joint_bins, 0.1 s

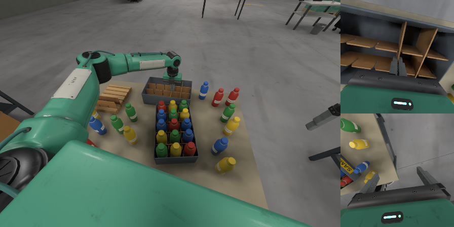R joints 137 75 -118 122 -71 99 -134, 432 -384 297, 0 0 -100, 0 -100 0, 110. L joints 89 30 -100 72 92 -80 50, 715 200 76, 0 0 -100, 14 -99 0, 2. Torso joints 583. Base. Head 18 51. Camera 127 22 587, 59 19 -78, 31 -95 0

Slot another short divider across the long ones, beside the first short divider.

128 128 128 128 128 128 128 255 128 128 128 128 128 128 128 65 128 128 128 128 128 128
